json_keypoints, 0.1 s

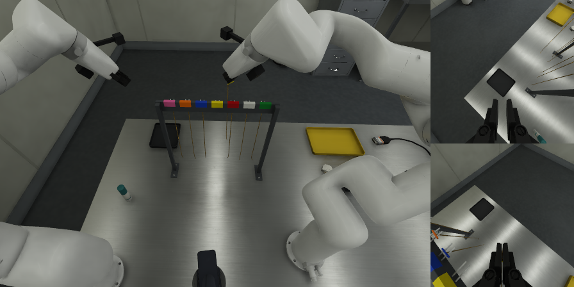R 501 -124 403, 48 33 -82, 56 -83 0, 2. L 566 231 378, 28 -44 -85, -85 -53 0, 13. Camera -85 -9 802, 62 -7 -78, -11 -99 0
{"right": {"points": [443.6, -163.5, 500.9, 494.6, -115.0, 403.1, 506.8, -132.8, 403.0]}, "left": {"points": [532.3, 283.9, 480.0, 551.8, 221.8, 377.8, 579.8, 239.3, 377.9]}}

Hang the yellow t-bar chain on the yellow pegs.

{"right": {"points": [432.0, -139.8, 501.8, 490.2, -102.7, 403.2, 498.4, -121.3, 403.1]}, "left": {"points": [532.2, 283.8, 480.0, 551.8, 221.8, 377.8, 579.8, 239.3, 377.9]}}
